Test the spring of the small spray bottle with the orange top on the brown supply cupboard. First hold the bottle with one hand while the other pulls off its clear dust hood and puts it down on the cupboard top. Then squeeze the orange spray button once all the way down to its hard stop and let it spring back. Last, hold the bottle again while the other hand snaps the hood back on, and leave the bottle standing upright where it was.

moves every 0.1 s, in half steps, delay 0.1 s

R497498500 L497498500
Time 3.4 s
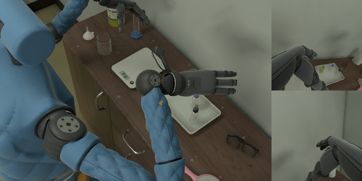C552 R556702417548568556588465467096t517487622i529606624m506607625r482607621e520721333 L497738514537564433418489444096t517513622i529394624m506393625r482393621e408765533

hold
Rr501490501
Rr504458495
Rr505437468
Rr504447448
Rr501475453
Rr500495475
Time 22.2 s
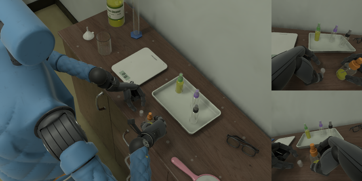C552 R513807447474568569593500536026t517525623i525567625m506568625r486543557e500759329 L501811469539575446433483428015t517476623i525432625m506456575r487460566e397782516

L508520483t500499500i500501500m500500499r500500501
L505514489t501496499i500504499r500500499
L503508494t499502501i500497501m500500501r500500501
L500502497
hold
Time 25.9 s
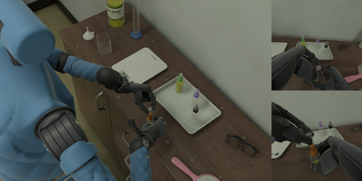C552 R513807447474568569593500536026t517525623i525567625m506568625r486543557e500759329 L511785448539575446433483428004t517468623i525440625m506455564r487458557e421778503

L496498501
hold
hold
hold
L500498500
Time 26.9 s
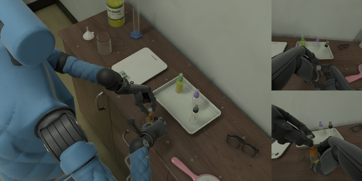C552 R513807447474568569593500536026t517525623i525567625m506568625r486543557e500759329 L512788449539575446433483428004t517468623i525440625m506455563r487458557e420779502

L497518500
L499512501
L499506501t502492498i499507498r500499500
Lt501497499i500502499
Lt500501500i500499500r500501500
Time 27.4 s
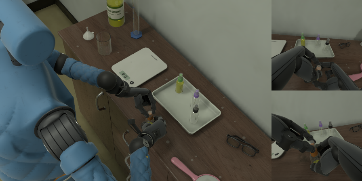C552 R513807447474568569593500536026t517525623i525567625m506568625r486543557e500759329 L512792449539575446433483428004t517468623i525440625m506455563r487458557e418780502

Lt500501500i500498500r500501500
Lt500501500i500498500
Lt500502500i500498500
Lt500505500i500496500m500500502r500500502
Li500496500m500501506r500501505
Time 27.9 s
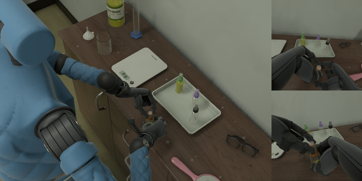C552 R513807447474568569593500536026t517525623i525567625m506568625r486543557e500759329 L512793449539575446433483428007t517470623i525438625m506455563r487458557e418780502

Lm500500506r500502506
Li500498500m500500506r500501506
L497496500t500502500i500497500m500500506r500500505
L497488500t500503500i500496500
L496478499r500500502
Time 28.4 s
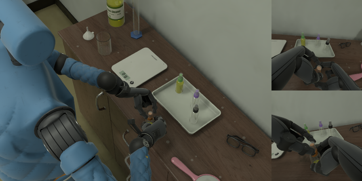C552 R513807447474568569593500536026t517525623i525567625m506568625r486543557e500759329 L511792449539575446433483428014t516475623i525433625m506456572r487460564e418780502

L490470496r500500501
L483466492m500500501
L477474489e504496501
L476488488e499500501
L481506490e493506499
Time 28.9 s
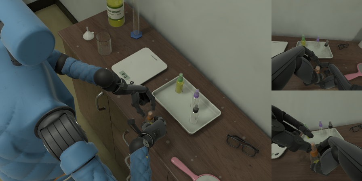C552 R513807447474568569593500536026t517525623i525567625m506568625r486543557e500759329 L509786447539575446433483428018t516477623i526430625m506456575r487460566e420779502

L489518495
L494520500
L496518504
L496520504
L496520501
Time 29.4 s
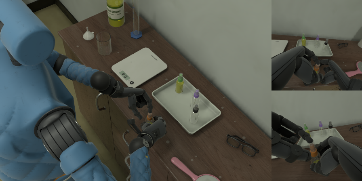C552 R512807447474568569593500536027t517525623i525567625m506568625r486543557e500759329 L506788446540574446433484428016t516477623i525433624m506456575r487460566e417781502

Li500495502
hold
Li500493502
Li501492502
hold
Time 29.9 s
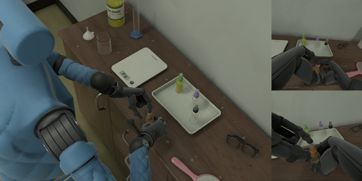C552 R512807447474568569593500536026t517525623i525567625m506568625r486543557e500759329 L507788446541574446433484428016t516477623i525434624m506456575r487460566e417781502

Rt504525492m500487495 L494514500i501491502
L494506500i501491502
L494492500i501491502
Rt502520495i499490498m500490497 L493476504t500503500i501490501
Rt500507498i500497499m500497499 L487454513t500508500i501487500e513486513
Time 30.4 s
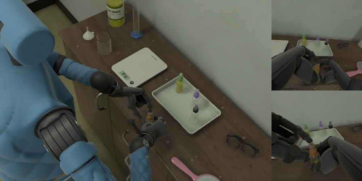C552 R513807447474568569593500536026t518525623i525567625m506568624r486543557e500759329 L506788446539575446433483428019t516477623i526427626m506456575r487460566e417781502

Rt499500500i500501500m500501500 L479440522t500513500i501490499e514482520
Rt499499500i500501500m500501500 L474432533t500512500i500495499e512482525
Rt500499500i500502500m500502500 L468432539
Rt500498500i500502500m500502500 L471438539e509478534
Rt500495500i501506500m500506500r500499502 L474448533e514466546
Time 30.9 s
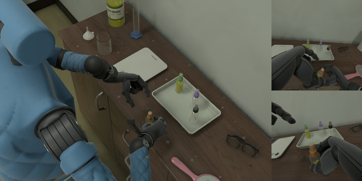C552 R513807447474568569593500536031t517522624i526569625m506570625r486543557e500759329 L501772453539575446433483427038t516491623i527415625m506456575r487460566e420777507

Rt500490500i501510500m500510500r500499505 L482462524e512466545
Rt500489500i501512500m500511500r500497507 L488476516e508474530
Rt500492500r500498507 L492488506
Rt500501500i500501500m500500499r500499505
R500494494t500498500i500503500m500503500
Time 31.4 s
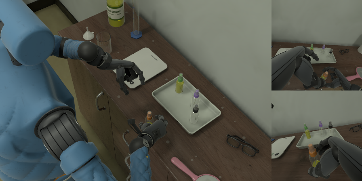C552 R513807447474568569593500536054t517511624i527582625m506582625r487540563e500759329 L497764459539575447433483427039t516492623i527416625m506456575r487460566e422770516

R503486489t500497500m500503500
R505474477r500500501
R508464469
R513452457
R516440452
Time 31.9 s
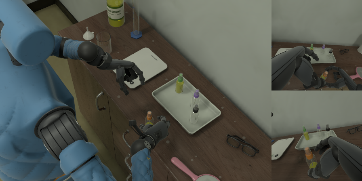C552 R514802442474568569593500536060t517509624i527584625m506585625r487540566e501753325 L497764459539575446433483428039t516492623i527416625m506456575r487460566e422770516

R516436452
R515440456
R509454467
R505470480
R501484490
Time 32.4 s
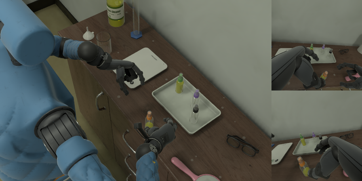C552 R519788430474568569593500536060t517508624i527584625m506585625r487540567e502732315 L497764459539575446433483428039t516492623i527416625m506456575r487460566e422770516

hold
hold
hold
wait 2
R497500500
hold
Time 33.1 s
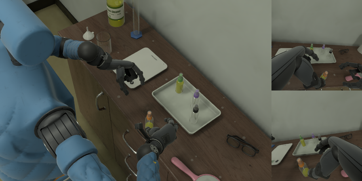C552 R520786429474568569593500536060t517508624i527584625m506585625r487540567e502729314 L497764459539575446433483428039t516492623i527416625m506456575r487460566e422770516

hold
hold
hold
hold
hold
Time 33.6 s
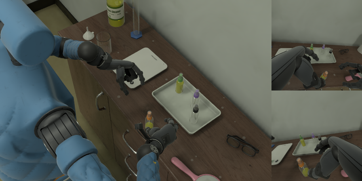C552 R520786429474568569593500536060t517508624i527584625m506585625r487540567e502729314 L497764459539575446433483428039t516492623i527416625m506456575r487460566e422770516

hold
hold
hold
hold
hold
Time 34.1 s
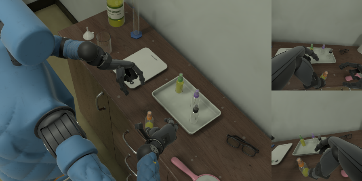C552 R520786429474568569593500536060t517508624i527584625m506585625r487540567e502729314 L497764459539575446433483428039t516492623i527416625m506456575r487460566e422770516

done
